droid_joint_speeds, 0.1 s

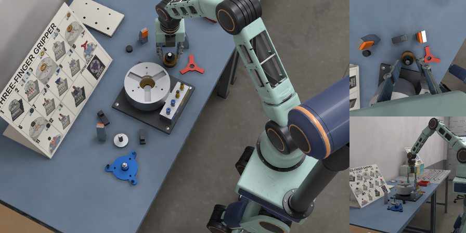R joints 28 45 8 96 -8 40 43, 515 -204 65, 0 0 -100, -86 -51 0, 48. Torso joints 409. Base. Camera 49 682 1849, 17 -35 -92, -89 -47 1

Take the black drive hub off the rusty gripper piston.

[-0.01, 0.05, -0.01, 0.00, 0.00, -0.05, 0.00, 0.65, 0.000, 0.000, 0.000, 0.00]
